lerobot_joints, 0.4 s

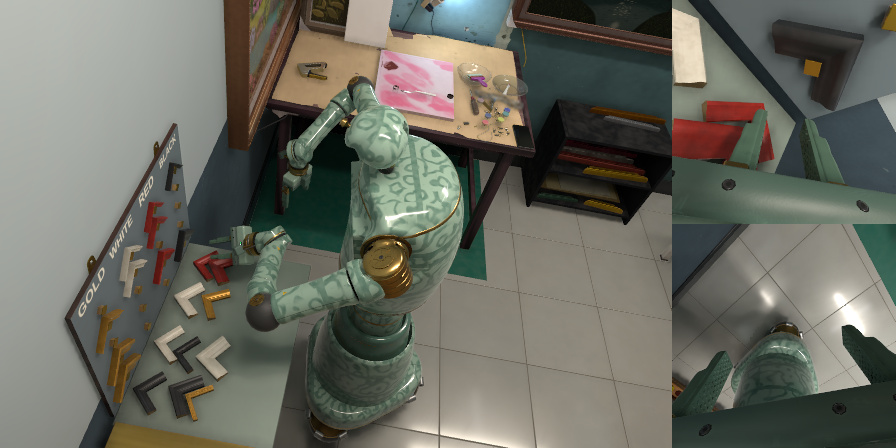R joints 29 83 -59 126 79 -74 103, 300 -378 -8, 0 1 -100, -56 -83 -1, 110. L joints 74 13 -103 104 28 -99 -12, 530 -25 88, 87 -15 -47, 17 -81 56, 34. Torso joints 279. Base. Camera 322 1000 1389, -9 -67 -74, -99 0 12
{"right_j1.pos": 28.6, "right_j2.pos": 83.3, "right_j3.pos": -59.0, "right_j4.pos": 126.1, "right_j5.pos": 79.3, "right_j6.pos": -73.9, "right_j7.pos": 102.8, "right_grip.pos": 100, "left_j1.pos": 73.7, "left_j2.pos": 13.5, "left_j3.pos": -103.1, "left_j4.pos": 104.4, "left_j5.pos": 27.8, "left_j6.pos": -99.0, "left_j7.pos": -11.9, "left_grip.pos": 31, "t1.pos": 279.0, "forward.pos": 0.0, "left.pos": 0.0, "turn_left.pos": 0.0}

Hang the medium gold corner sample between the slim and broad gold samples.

{"right_j1.pos": 28.6, "right_j2.pos": 83.2, "right_j3.pos": -59.1, "right_j4.pos": 126.0, "right_j5.pos": 79.3, "right_j6.pos": -74.0, "right_j7.pos": 102.8, "right_grip.pos": 100, "left_j1.pos": 78.3, "left_j2.pos": 19.7, "left_j3.pos": -99.3, "left_j4.pos": 110.4, "left_j5.pos": 49.3, "left_j6.pos": -97.6, "left_j7.pos": -21.8, "left_grip.pos": 31, "t1.pos": 279.6, "forward.pos": 0.0, "left.pos": 0.0, "turn_left.pos": 0.0}
